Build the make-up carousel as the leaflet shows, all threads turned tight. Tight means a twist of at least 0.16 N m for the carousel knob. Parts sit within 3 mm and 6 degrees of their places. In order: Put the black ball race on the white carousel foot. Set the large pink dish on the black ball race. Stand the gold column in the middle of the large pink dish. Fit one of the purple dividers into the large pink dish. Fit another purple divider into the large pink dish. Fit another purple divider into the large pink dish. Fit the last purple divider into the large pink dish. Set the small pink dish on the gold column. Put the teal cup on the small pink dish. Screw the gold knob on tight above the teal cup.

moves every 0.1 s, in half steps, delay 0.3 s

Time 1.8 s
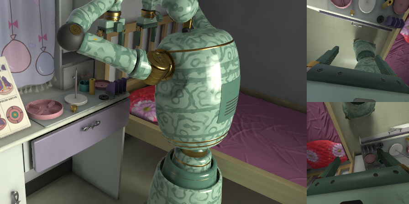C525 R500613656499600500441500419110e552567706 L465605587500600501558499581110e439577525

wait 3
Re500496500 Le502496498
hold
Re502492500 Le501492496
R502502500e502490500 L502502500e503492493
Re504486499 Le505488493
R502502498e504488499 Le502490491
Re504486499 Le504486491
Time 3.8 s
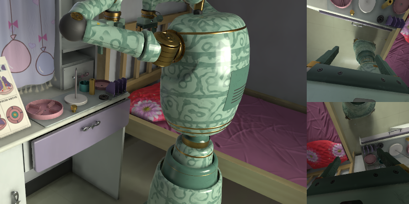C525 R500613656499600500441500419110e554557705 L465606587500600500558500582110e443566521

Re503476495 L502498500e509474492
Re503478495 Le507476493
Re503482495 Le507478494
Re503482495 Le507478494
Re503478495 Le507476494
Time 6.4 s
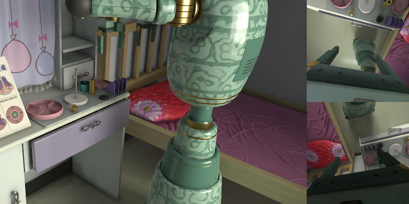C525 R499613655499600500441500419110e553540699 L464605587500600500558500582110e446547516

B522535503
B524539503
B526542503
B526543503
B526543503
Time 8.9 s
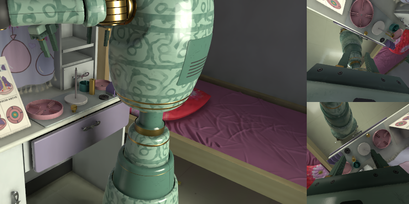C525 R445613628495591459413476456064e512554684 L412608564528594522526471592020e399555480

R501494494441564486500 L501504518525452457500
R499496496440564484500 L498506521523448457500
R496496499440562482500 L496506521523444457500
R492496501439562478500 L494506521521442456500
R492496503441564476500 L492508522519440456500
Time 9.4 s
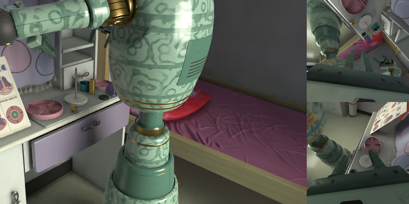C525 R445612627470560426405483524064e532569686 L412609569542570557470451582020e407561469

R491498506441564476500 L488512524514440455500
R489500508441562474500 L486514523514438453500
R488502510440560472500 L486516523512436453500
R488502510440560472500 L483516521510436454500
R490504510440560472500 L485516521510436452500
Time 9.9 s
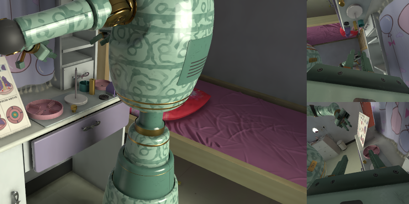C525 R443612629435529429436530571064e548578682 L409612575525544586416466542020e413565462

R490508510440558470500 L487518519509436450500
R492512512440558468500 L489520516509436448500
R494514513441556468500 L488520512507438448500
R494518513441556468500 L488520510507438448500e509550519
R497522515443556467500e505540473 L489522508507436448500e514560522
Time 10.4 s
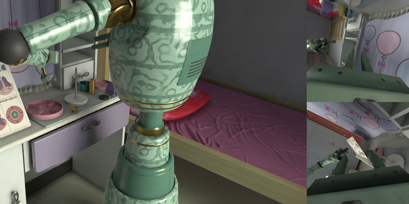C525 R440614632410519460491580559064e556585677 L404618580486533593402509483020e415572462

R501526516445556467500e501542469 L489524504505436450500e513560530
R503530518447554467500e491540471 L488524500504438453500
R503532518449554466500 L489528498500440453500
R505536515451552464500 L493528497498442454500
R508538511457548463500 L497528496494446456500
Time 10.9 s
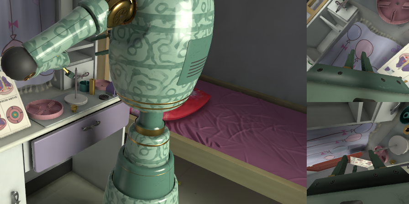C525 R440620636407536495536593503064e556594671 L400624581453543577441550436020e418586469

R511540506461546462500 L503530495490452457500
R513542504462544460500 L509532496488456457500
R514544502464542460500 L513534496486458456500
R514546502468538459500 L516538497484462456500
R516548499470536459500 L516538497482466458500
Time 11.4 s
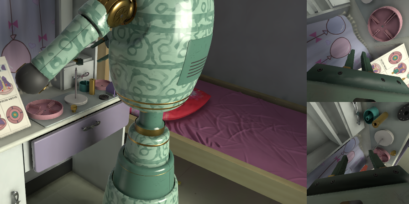C525 R442631638426567512552567447064e548605662 L400633580445569548501558418020e422601482

R518550499474536458500 L517542495482468458500
R518552499476534457500 L517544493482468458500
R520552498479532459500 L517546491484468458500
R520550498483530460500 L519546491485470460500
R520546498486528464500 L519544491486470464500
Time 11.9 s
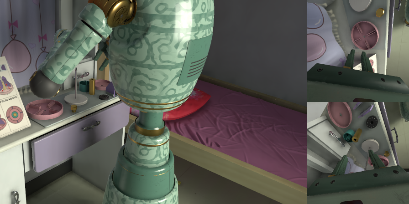C525 R447644638461592510547528416064e535612655 L405644579466592520548535420020e426609497

R518542499488524468500 L517540491486472468500
R516534499489520473500 L515536491489474472500
R514528498492516479500 L513528494490478477500
R508516499498510486500 L508516497494486487500
hold
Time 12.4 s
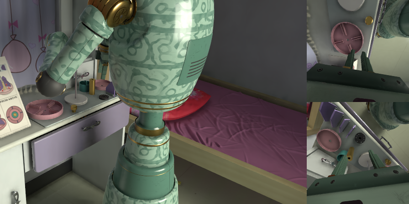C525 R451656638493600502530504405064e526613650 L409656576495600503575506434020e428612505

R500498500500500500500
hold
R502502500
R504518497
R506536497500500498500
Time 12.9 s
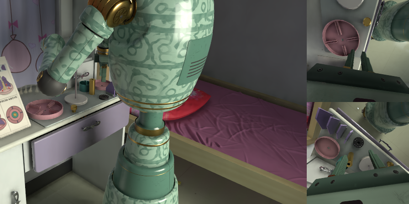C525 R452658637499600501526501403064e524613650 L410658576500600500579500439020e428612507

R505548495
R506556497
R504556499
R502554500
R500552500
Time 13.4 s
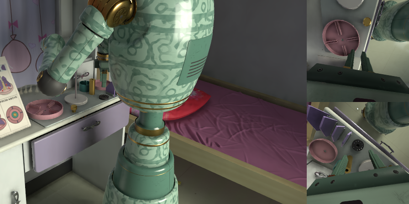C525 R453668637500600500526500403064e526615647 L410658576500600500579500439020e428612507

R500550500
R500540500
R502528500
R502514500
R500504498500500500497
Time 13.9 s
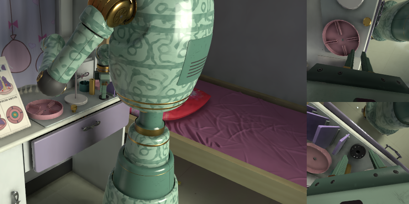C525 R453682637500600500526500403064e525616644 L410658576500600500579500439020e428612507

R500498500
R500498500500500500497
hold
R500498500500500500497
R500498500
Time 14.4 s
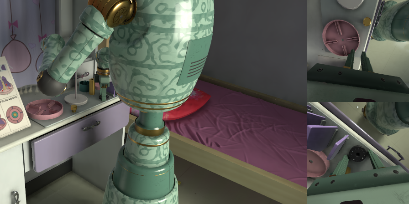C525 R454684637500600500526500403058e525616644 L410658576500600500579500439020e428612507

R500500500500500500497
hold
R502498500500500500497
hold
R500500500500500500497
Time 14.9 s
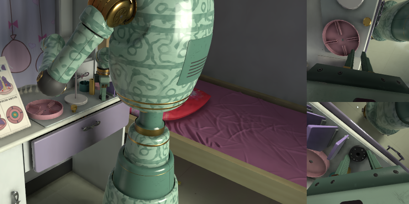C525 R453684637500600500526500403052e525616644 L410658576500600500579500439020e428612507

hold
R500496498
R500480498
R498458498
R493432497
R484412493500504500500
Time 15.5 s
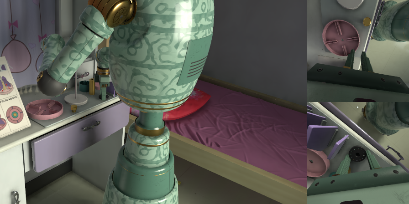C525 R453682637500600500526500403049e525616644 L410658576500600500579500439020e428612507

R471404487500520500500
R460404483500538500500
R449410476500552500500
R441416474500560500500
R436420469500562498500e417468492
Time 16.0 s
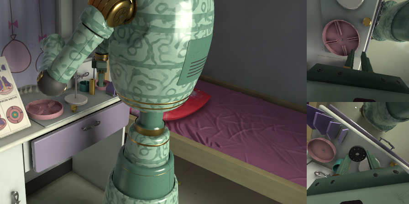C525 R448660634500600500512500401049e520614645 L410658576500600500579500439020e428612507

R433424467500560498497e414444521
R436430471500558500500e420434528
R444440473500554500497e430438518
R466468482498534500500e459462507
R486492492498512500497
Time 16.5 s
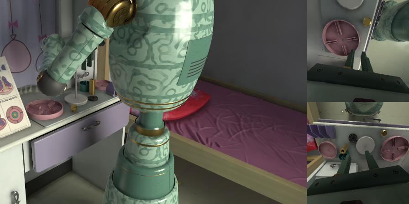C525 R431639626500600501458501409043e498603646 L410658576500600500579500439020e428612507

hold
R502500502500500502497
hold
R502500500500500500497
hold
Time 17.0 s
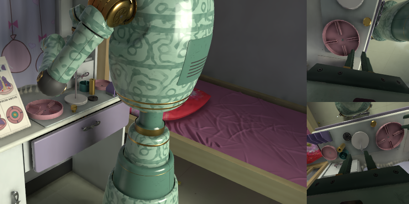C525 R426635624500600501445501417035e493598647 L410658576500600500579500439020e428612507

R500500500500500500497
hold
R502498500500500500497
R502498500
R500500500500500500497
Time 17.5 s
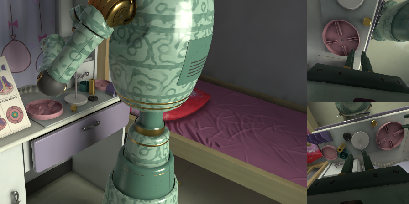C525 R426635624500600501444501417029e493599647 L410658576500600500579500439020e428612507

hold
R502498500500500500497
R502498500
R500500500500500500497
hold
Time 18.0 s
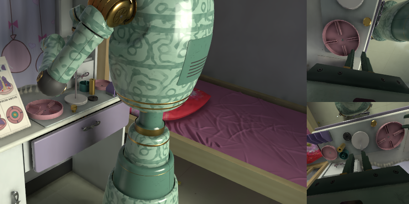C525 R426635624500600501444501417020e493599647 L410658576500600500579500439020e428612507

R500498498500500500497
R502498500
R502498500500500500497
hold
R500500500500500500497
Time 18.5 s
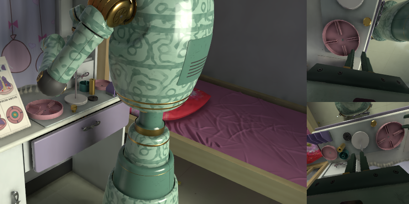C525 R426635624500600501444501417014e493598647 L410658576500600500579500439020e428612507

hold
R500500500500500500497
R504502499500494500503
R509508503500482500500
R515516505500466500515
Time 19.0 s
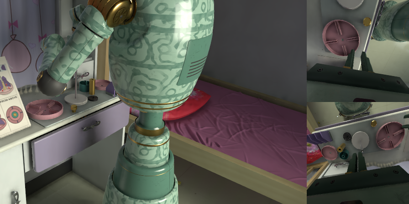C525 R426635624500600501444501417000e493598647 L410658576500600500579500439020e428612507

R522526508500448500500
R524532512500436500513
R526536512500432500500e534528496
R526538510500428500513
R526538508500428500500
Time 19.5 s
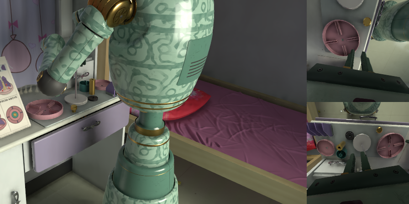C525 R430640626500600501478501402031e498602648 L410658576500600500579500439020e428612507

R522538508502428500513
R520538509502426502500
R522544508500434500507
R522554508500446500500
R520568509500464500500
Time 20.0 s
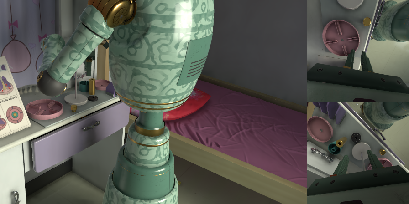C525 R437651628500600501544501410057e506607648 L410658576500600500579500439020e428612507

R515576505500482500500
R511574504
R505554503
R502532500
R502512500
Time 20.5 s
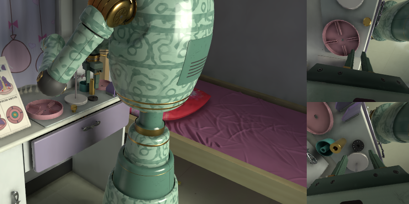C525 R441669630501600501568500426064e512611646 L410658576500600500579500439020e428612507

R502502500
hold
hold
hold
R500512498
R499526496
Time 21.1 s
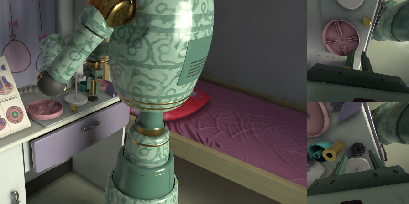C525 R441673631500600501568500426064e512612646 L410658576500600500579500439020e428612507

R499536496
R500538500
R502530500
R502522500
hold
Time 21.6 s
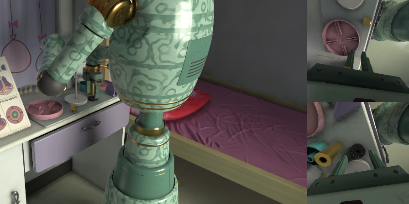C525 R441680630501600501567500426064e512612643 L410658576500600500579500439020e428612507

R500504500500500500497
hold
hold
R500498500500500502497
hold
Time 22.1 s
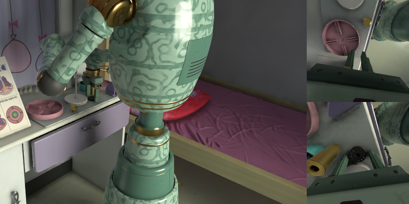C525 R441684630501600501567500426061e511613643 L410658576500600500579500439020e428612507

R502498500500500500497
hold
R500500500500500500497
hold
R500500498500500500497
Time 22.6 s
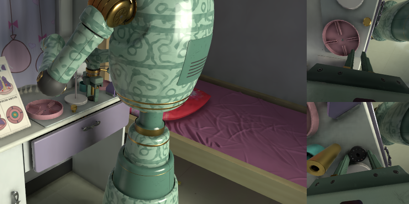C525 R441683630500600501567501426055e512613643 L410658576500600500579500439020e428612507

hold
R500498500500500500497
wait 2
R502496500
R502480500
R500458498
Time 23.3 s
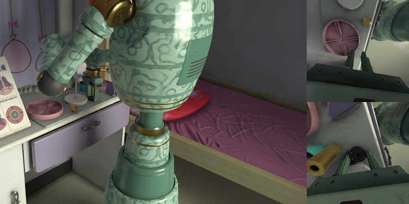C525 R441683630500600501567501426050e511613643 L410658576500600500579500439020e428612507

R498430498
R495410497
R491398495
R485396495500502498500
R481408493500516498500
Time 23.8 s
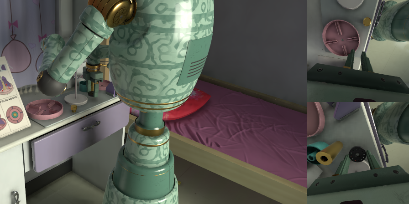C525 R441672630500600501567501426050e512611646 L410658576500600500579500439020e428612507

R478422492500532500500
R478438492500552500500
R480454491500568498500e471484495
R480464491500576498500e472486493
R478468490500578500500e471484497
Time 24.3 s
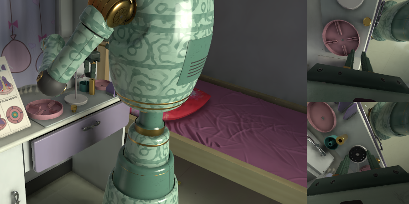C525 R436648628500600501554501416050e505606649 L410658576500600500579500439020e428612507

R476472490500576500500e471482497
R476474490500576500500e471480497
R476478490500572500500e473482495
R476484490500566500500
R481488493500552500500
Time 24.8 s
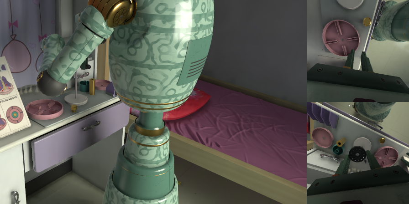C525 R430639626501600501488501401050e497601647 L410658576500600500579500439020e428612507

R487492494500534502500
R493496497500518502500
hold
hold
R493500495
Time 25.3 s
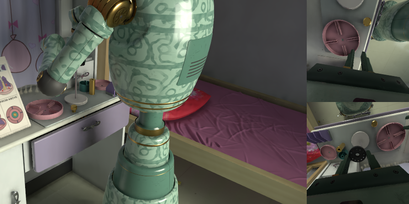C525 R425636624500600501443501418050e492598646 L410658576500600500579500439020e428612507

R484504491
R484508493
R491514495
R498518498
R500520500
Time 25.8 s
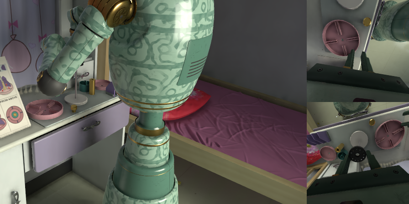C525 R423637622500600501443501418050e490598644 L410658576500600500579500439020e428612507

R500522500
R500524498
R502526500
R502526500500500502500
R502522500503500508500
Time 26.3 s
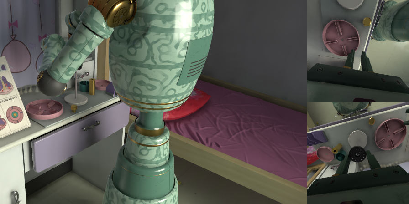C525 R422642622500600501443501418050e491600642 L410658576500600500579500439020e428612507

R500518500508500513500
R500518500514500520500
R502522500519500527500
R502522502521500529500
R502522500519500529500
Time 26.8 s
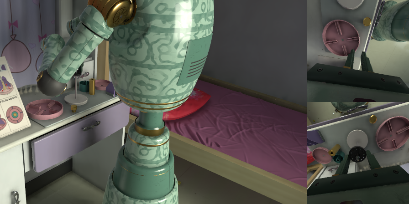C525 R422649622494600506443501418050e496604642 L410658576500600500579500439020e428612507

R502526500519500529500
R502526500519500529500
R502524500521500529500
R502524500519500527500
R504532497514500520500
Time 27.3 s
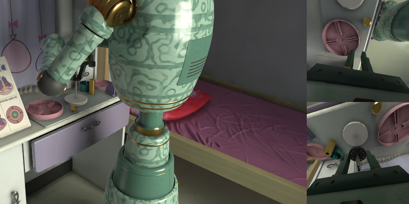C525 R422655623468592524442501418050e506610643 L410658576500600500579500439020e428612507

R504540499508500513500
R504552499
R504560499
R504562499e492500491
R504556499
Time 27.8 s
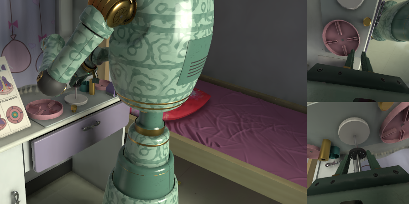C525 R422664623451579535443501418049e510612642 L410658576500600500579500439020e428612507

R504542499
R504526499
R504512499
hold
hold
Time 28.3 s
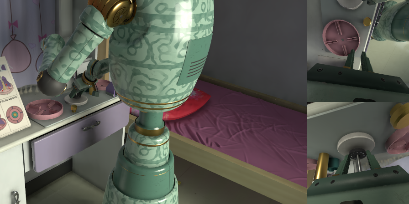C525 R422678623450579536443501418049e509613639 L410658576500600500579500439020e428612507

R502502500500500498517 L502516498
R504498499 L503536495
R509484496 L505550493498502500500
R515466493 L503554493
R531448492497502496500 L501556496
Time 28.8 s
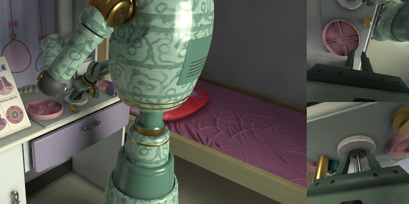C525 R422679622451580535443501418066e509613639 L410660576500600500579500439020e429613506

R548440498495500493494e535502528 L502554498
R562450519489500484500e542494543 L500552500
R567464545481502473488e540486552 L500548500
R550472566475502460500e516474554 L500538500
R526472579469502453494 L500528500
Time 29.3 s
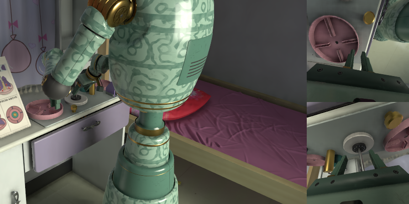C525 R431668621454583533443501418060e517613645 L411675574500600499579499438020e433615507

R506472580468502455500 L500516500
R497472574471500461500 L500504500500500500480
R496476556479500471500 L502498500
R496482535487502482500 L502496500
R497490519494502491500 L502482500
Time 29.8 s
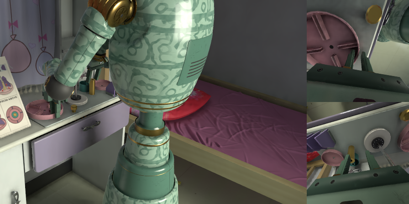C525 R439660640488599510442501419046e514605657 L411683574500600499579499438020e434616508

R499496506499500496497 L503462504500498500500
R500500500500500500497 L509438515500488500500
L517424527500476500500
R502500500 L526420544500464500500
L532422553500458500500
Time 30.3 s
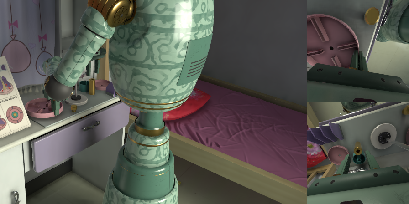C525 R439657646500600501442501419043e510601659 L411678575500600498580499440002e433615508

L534422557500456500500e517504564
L535422559500454500500
L535424559500454500500e493486564
L537426558500456500500e455464555
L534428553500458500500e431446549
